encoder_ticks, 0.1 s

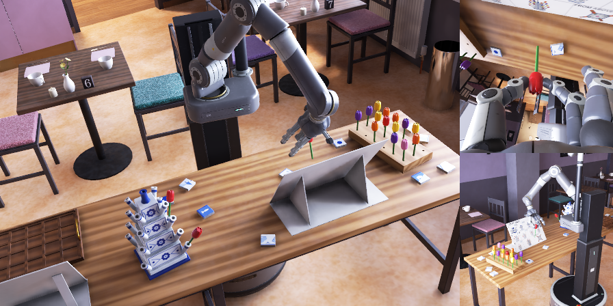R joints -35 35 4 108 -2 76 79, 323 327 236, -53 1 -85, 22 -96 -15, 22, tips 0 -25 175, 30 95 177, 0 21 178, -30 95 176. Torso joints 816. Base. Camera 1730 -144 1296, -79 9 -60, 19 98 -10
1648,2441,2093,3276,2028,2912,2951,22,0,-25,175,30,95,177,0,21,178,-30,95,176,816,0,0,2048

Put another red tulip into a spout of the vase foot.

1700,2435,2090,3264,1950,2964,2827,8,0,-16,172,30,94,177,0,6,173,-30,95,176,816,0,0,2048
